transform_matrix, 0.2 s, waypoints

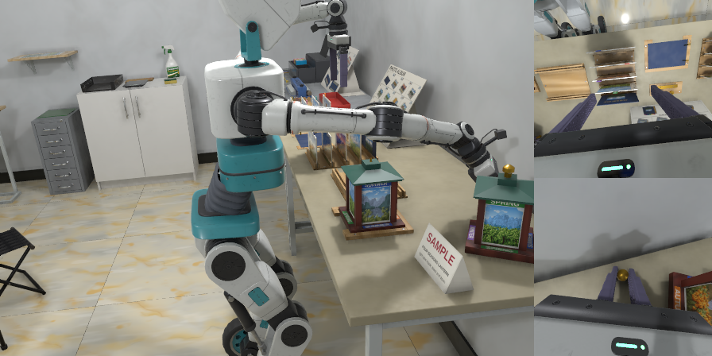R 758 -265 17, 57 -29 -77, -46 -89 0, 25. L 420 360 292, 0 0 -100, 0 100 0, 128. Base. Camera -44 -1366 634, 9 92 -37, 99 -13 -7
right matrix: 0.683 -0.456 0.570 0.758 -0.350 -0.890 -0.293 -0.265 0.641 0.001 -0.768 0.017; gripper: 0.025
left matrix: -1.000 -0.001 0.000 0.420 -0.001 1.000 0.000 0.360 0.000 0.000 -1.000 0.292; gripper: 0.128
base: 0.000 0.000 0.000

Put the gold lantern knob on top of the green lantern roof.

right matrix: 0.717 -0.354 0.601 0.730 -0.271 -0.935 -0.228 -0.251 0.643 0.001 -0.766 0.087; gripper: 0.000
base: 0.000 0.000 0.001
